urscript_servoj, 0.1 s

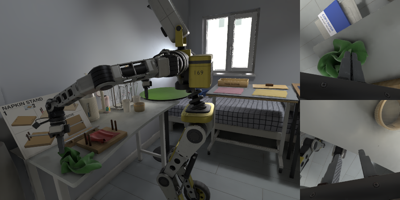R joints 98 46 -110 125 -94 76 49, 345 -156 905, 0 0 -100, 50 -87 0, 37. L joints 88 52 -119 54 96 -74 -139, 476 517 828, -15 20 -97, 60 -76 -25, 2. Torso joints 411. Base. Camera -188 1001 1240, 39 -88 -28, -92 -38 -7
servoj([1.7063, 0.8066, -1.9138, 2.1814, -1.6357, 1.3179, 0.8491]) # right
rq_move(170) # right
servoj([1.5292, 0.9121, -2.0712, 0.9395, 1.6697, -1.2866, -2.4317]) # left
rq_move(251) # left
set_torso([0.411])
set_base([0.000, 0.000, 0.0000])

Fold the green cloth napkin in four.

servoj([1.7129, 0.8044, -1.9230, 2.1809, -1.6350, 1.3113, 0.8500]) # right
servoj([1.6774, 1.0591, -2.0730, 1.1412, 1.6610, -1.4199, -2.3985]) # left
rq_move(253) # left
set_base([0.000, 0.000, 0.0003])
